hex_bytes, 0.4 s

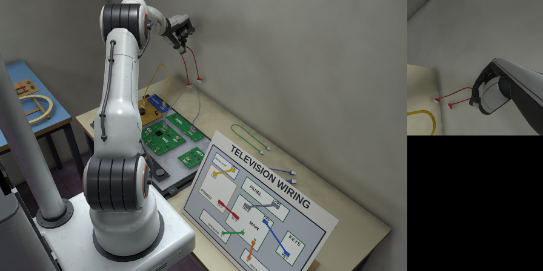R -72 733 1346, 48 86 18, 5 -24 97, 0, tips 25 59 154, 27 74 156, 10 64 89, -14 61 79, -31 59 73. Base. Camera 967, 0 67 74, 100 0 0

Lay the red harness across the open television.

9B55EB9B3957882916FFF800800800800800800800800800800800800800800800800800800
